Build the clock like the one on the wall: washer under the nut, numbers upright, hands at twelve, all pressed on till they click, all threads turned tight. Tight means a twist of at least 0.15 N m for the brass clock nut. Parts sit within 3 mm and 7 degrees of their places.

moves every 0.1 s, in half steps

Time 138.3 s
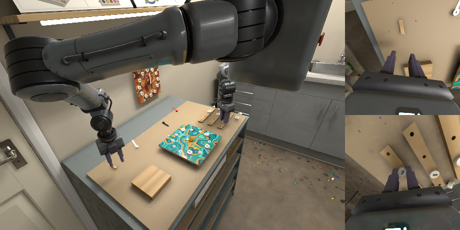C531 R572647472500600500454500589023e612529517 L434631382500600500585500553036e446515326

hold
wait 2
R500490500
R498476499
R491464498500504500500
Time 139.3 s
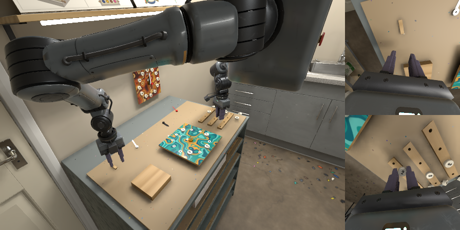C531 R561637467500600499464500593023e602529518 L434631382500600500585500553036e446515326

R393492453501526498500e371522476
R393494453501526498500e382522467
R393494450500526500500
R393494453500524500500
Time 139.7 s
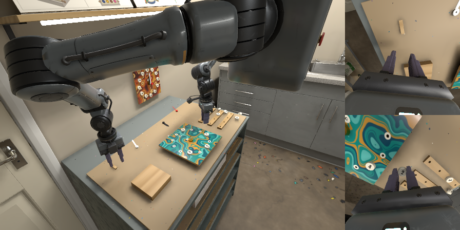C531 R537636457500600500483500599023e575533511 L434631382500600500585500553036e446515326

R402496455500524500500
R427504466499520502500
R454512480499512502500
R480516493500506500500
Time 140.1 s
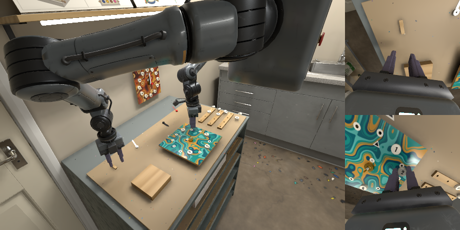C531 R521637449500600499497501600023e562537503 L434631382500600500585500553036e446515326

R494514498
hold
R502502501
hold
